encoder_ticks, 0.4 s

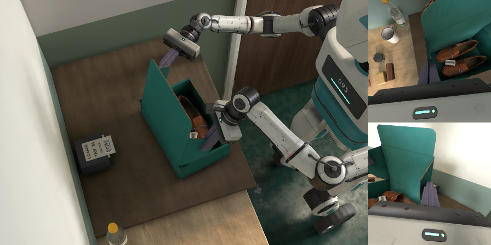R joints 8 39 18 97 -86 46 -54, 603 -382 206, 89 46 -7, 46 -88 7, 0. L joints 95 0 -80 72 -113 89 59, 583 -68 209, 46 -5 -89, -19 -98 -5, 2. Torso joints 341. Base. Camera 940 512 1722, -20 -40 -89, -90 44 0
2136,2487,2250,3155,1068,2572,1434,0,3131,2046,1137,2867,761,3066,2717,2,341,0,0,2048

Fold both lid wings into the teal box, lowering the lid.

2163,2485,2221,3141,1063,2572,1431,0,3129,2063,1135,2877,759,3069,2725,0,341,-3,0,2044
